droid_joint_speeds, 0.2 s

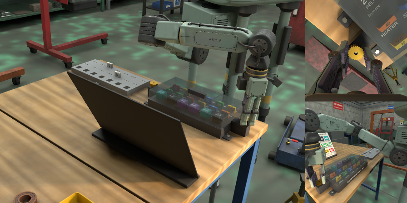R joints -23 114 -81 100 115 -95 150, 336 468 926, 1 -1 -100, -42 -91 0, 28. Torso joints 561. Base. Camera 1104 1175 1487, -45 -76 -47, -87 49 5

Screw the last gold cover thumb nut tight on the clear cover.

[0.02, 0.00, 0.01, 0.01, 0.01, 0.02, 0.17, 1.00, 0.000, 0.000, 0.000, 0.00]
